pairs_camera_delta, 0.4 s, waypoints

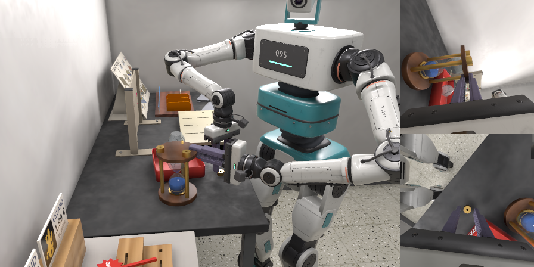R 76 119 1200, 0 91 42, -77 26 -58, 40. L -20 53 1042, -86 -22 46, 1 -91 -42, 10. Base. Camera 645, 0 -91 -42

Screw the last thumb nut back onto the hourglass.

R: position x=-1 y=+16 z=+8 | L: position x=+0 y=+0 z=+0 rotation rx=+0.0 ry=-0.3 rz=+0.5 grip=-9 | base forward=+0 left=+0 turn_left=+0.0
